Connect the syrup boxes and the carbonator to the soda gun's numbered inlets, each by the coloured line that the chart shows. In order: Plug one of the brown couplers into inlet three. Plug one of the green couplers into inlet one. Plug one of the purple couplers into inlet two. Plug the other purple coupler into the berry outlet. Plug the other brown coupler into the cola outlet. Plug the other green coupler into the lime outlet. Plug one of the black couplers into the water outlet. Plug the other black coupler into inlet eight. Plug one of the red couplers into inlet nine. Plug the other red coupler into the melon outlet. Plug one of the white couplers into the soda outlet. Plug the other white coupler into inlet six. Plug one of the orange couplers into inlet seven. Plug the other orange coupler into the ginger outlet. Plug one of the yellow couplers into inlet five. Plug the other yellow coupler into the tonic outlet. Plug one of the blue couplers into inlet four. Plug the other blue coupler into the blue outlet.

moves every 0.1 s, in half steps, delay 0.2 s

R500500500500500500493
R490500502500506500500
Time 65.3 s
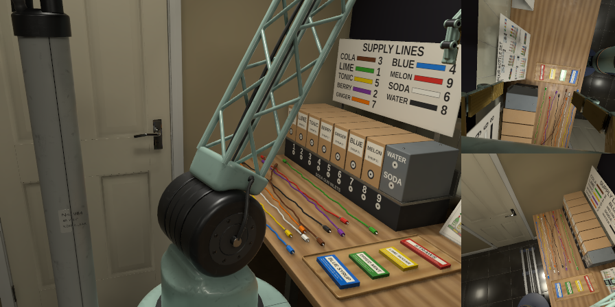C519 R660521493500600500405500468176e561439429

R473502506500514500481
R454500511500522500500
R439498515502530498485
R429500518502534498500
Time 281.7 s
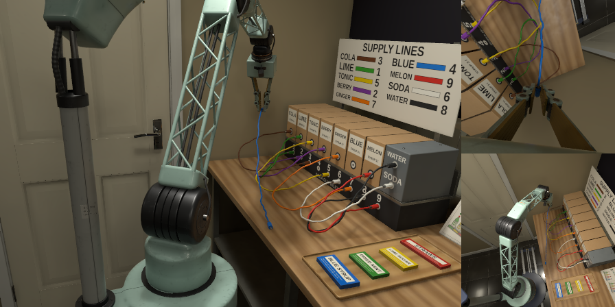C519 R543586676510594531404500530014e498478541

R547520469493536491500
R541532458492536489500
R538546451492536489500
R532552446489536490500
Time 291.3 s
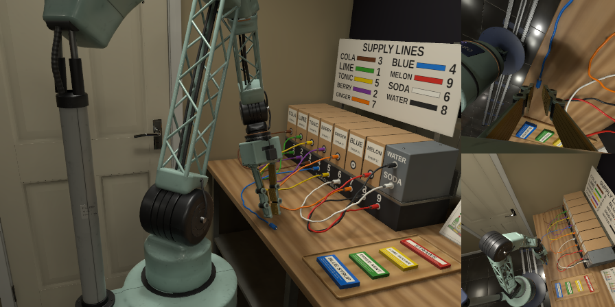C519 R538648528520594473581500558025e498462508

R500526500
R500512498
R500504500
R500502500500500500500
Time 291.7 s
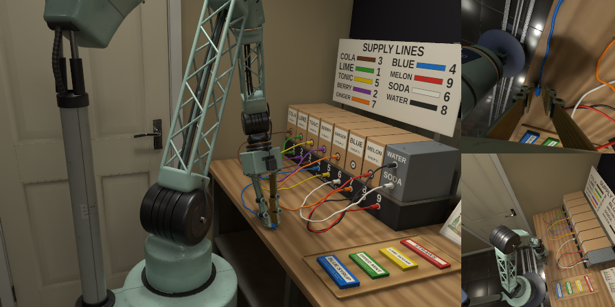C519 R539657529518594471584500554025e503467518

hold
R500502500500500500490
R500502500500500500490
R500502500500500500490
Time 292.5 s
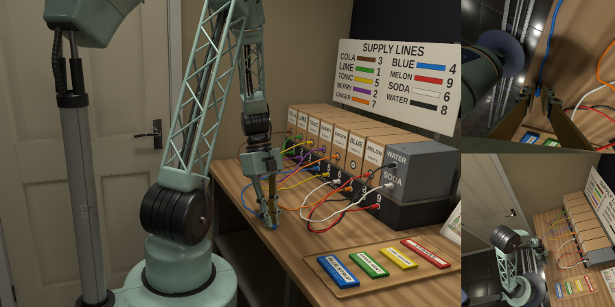C519 R539657529519594471584500554015e503467518

hold
R500478500
R500452500
R507428505500496500500
R518418515500490500500
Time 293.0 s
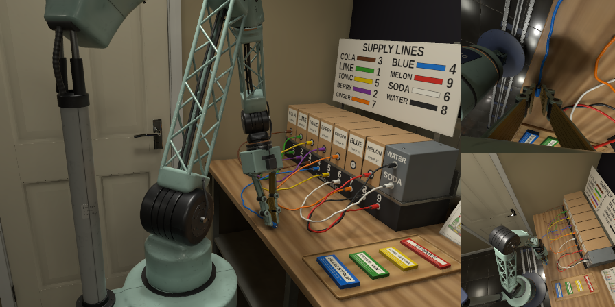C519 R539654529519594471584500554014e502466516

R532416527498480500500
R547424539498472500500
R556440547496466499500
R558452547498464498500
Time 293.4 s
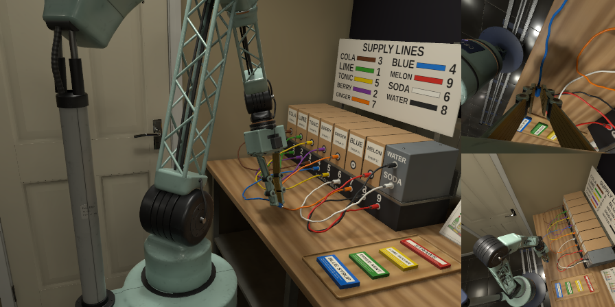C519 R542638532521594474579499561014e494459500

R558466547501464496500
R558474545501464496500
R558484547501464496500
R558488547501464496500
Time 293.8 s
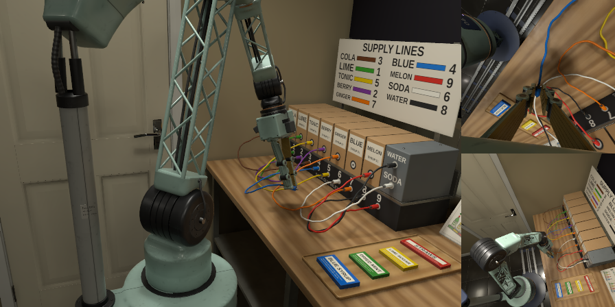C519 R556627543526594480558501581014e493457495

R558492547503464496500
R558496547503464496500
R558498547503464496500
R558498547503464496500
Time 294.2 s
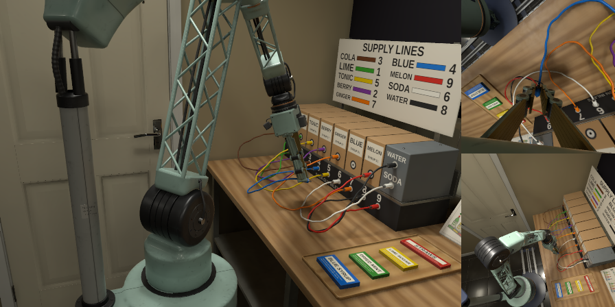C519 R567624552530594486538502593014e497458497

R558494547503462496500
R558494545502462498500
R560490545502464498500
R560486547504464499500
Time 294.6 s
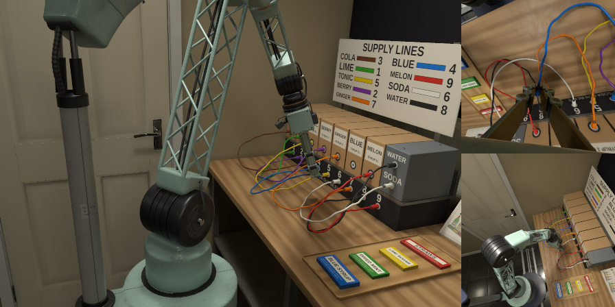C519 R581624564533594496507502600014e502460500

R560482547503464496500
R566484546503466496500
R574492546503472496500
R577502540502480498500
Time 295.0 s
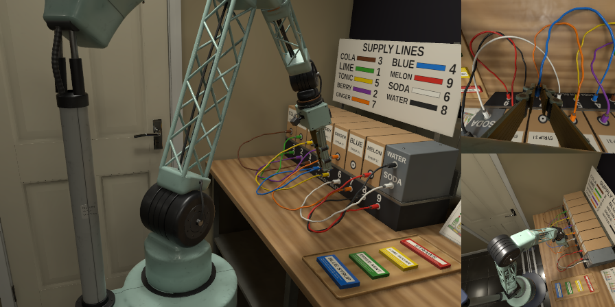C519 R594620574533594505481501598014e508462502

R561510527502488498500
R538510514
R521506507
R512504504503500496500
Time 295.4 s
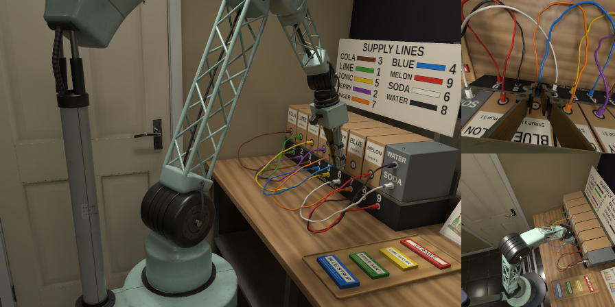C519 R608621581531595509468501595014e518467507

R506502501
R504500501
hold
hold
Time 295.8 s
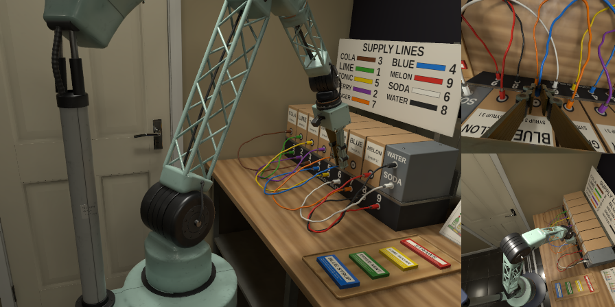C519 R610622582532594511468500595014e519467507

hold
R514500504
R527500508
R529502508
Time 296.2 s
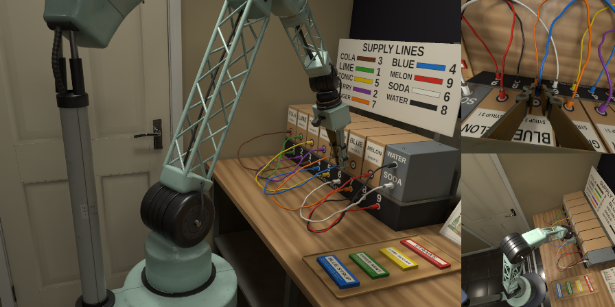C519 R611622582533594511468500595014e519468508

R521500507
R516498504
R516500504
R517500507
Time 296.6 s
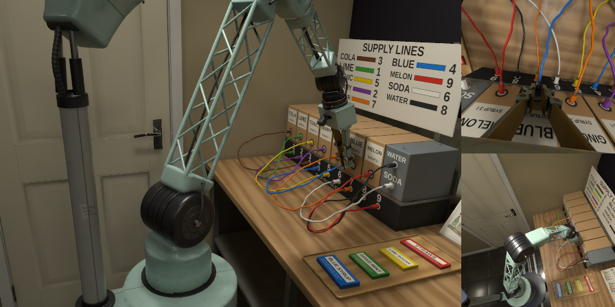C519 R616622584532594510468500595014e523470509

R521500507
hold
hold
hold
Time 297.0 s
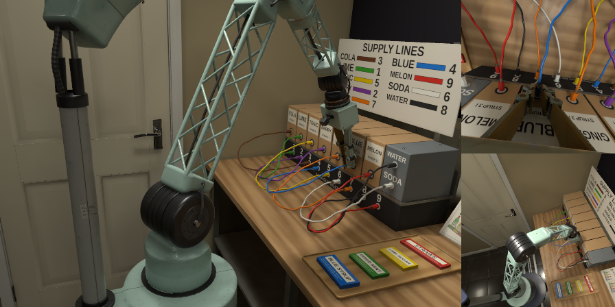C519 R618622585531595510468500595015e525471510

R502500502
R496500499
hold
R496498497
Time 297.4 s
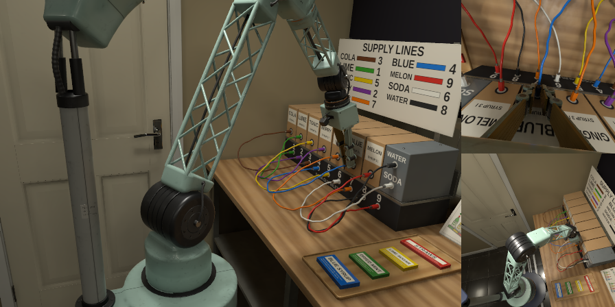C519 R618622585532594510468500595014e524470510

hold
hold
R500500500
R502498500500500500510
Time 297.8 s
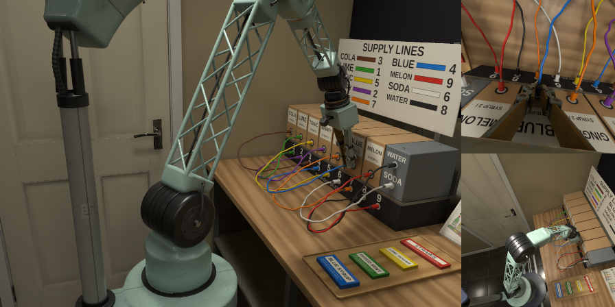C519 R618622585532594511468500595014e524470510

hold
hold
R500500500
hold
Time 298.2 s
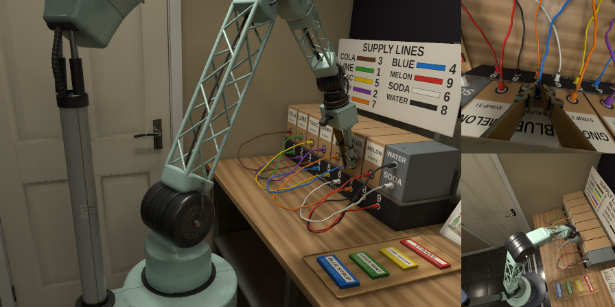C519 R618622585533594511468500595024e524470510

hold
R484482496
R467460491
R450436496500502498500
R444426508502504498500
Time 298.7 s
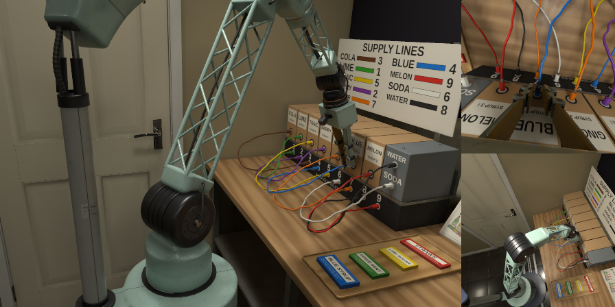C519 R617621584533594511468500595025e523469509

R445420530503506496500
R451418545505506493500
R453422558505506493500
R455420558505508493500
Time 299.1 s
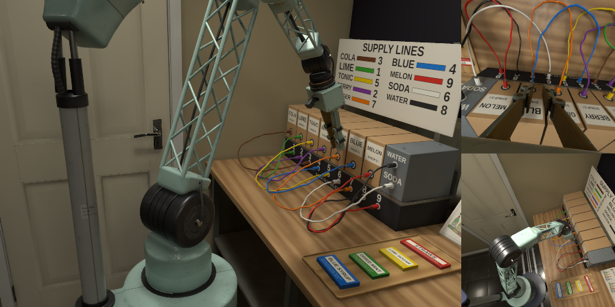C519 R605602588537592512471498596025e510463502

R457424558505508493500
R460430553507506493500
R470446538507504495500
R482468524505502497500
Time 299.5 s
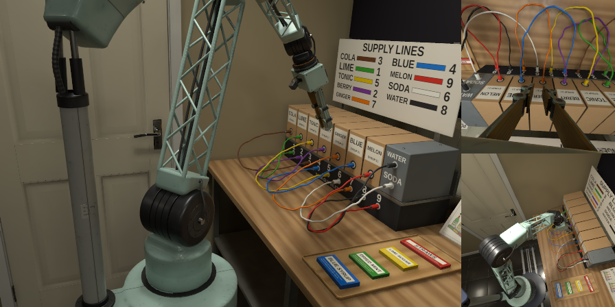C519 R594585600543589514477496597025e499460500

R490484515
R495490509502500498500
R499496504
R498496502500500500500
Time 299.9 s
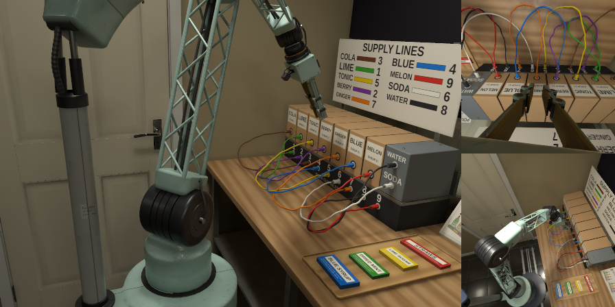C519 R591578605546587515479494598025e495459499

hold
hold
hold
hold
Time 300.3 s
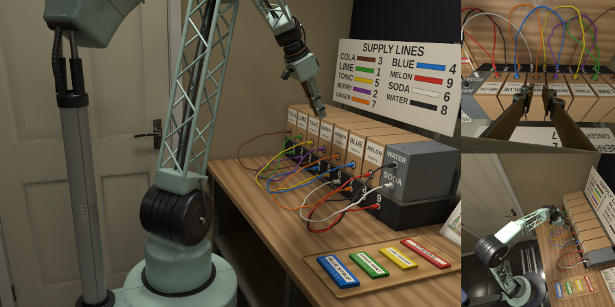C519 R590578606546587515479494598025e495459499

hold
hold
hold
hold
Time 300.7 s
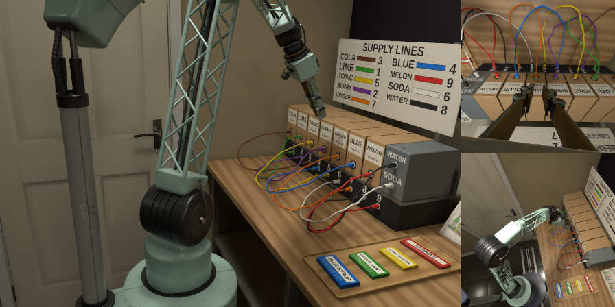C519 R590578606546587515479494598025e495459499

hold
hold
hold
hold
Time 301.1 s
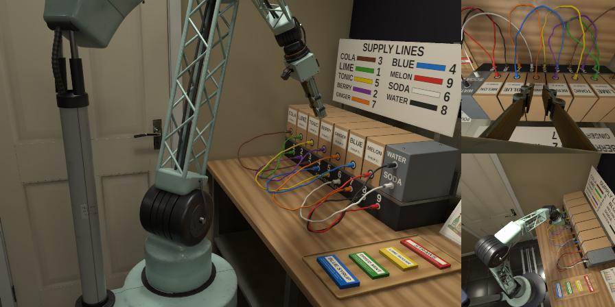C519 R590578606546587515479494598025e495459499

done
